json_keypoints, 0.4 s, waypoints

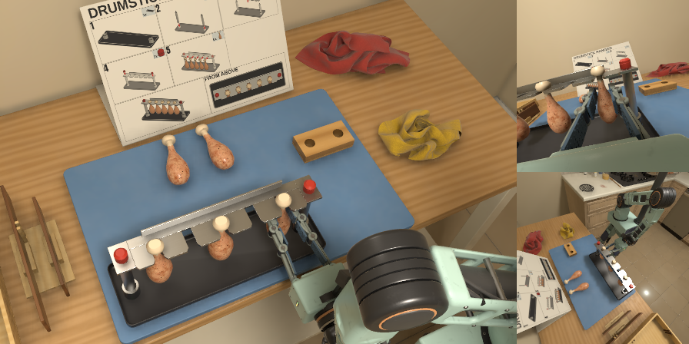R 385 267 122, 100 1 6, 0 -100 1, 28. Base. Camera -55 579 1037, 49 -28 -82, -42 -91 6
{"arm": {"points": [265.0, 266.7, 114.9, 384.7, 291.5, 121.7, 384.9, 243.3, 122.3]}, "base": [0.0, 0.0, 0.000]}

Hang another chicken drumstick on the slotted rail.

{"arm": {"points": [267.9, 266.9, 112.7, 387.6, 290.8, 119.6, 387.9, 244.3, 119.6]}, "base": [0.1, 0.3, 0.000]}
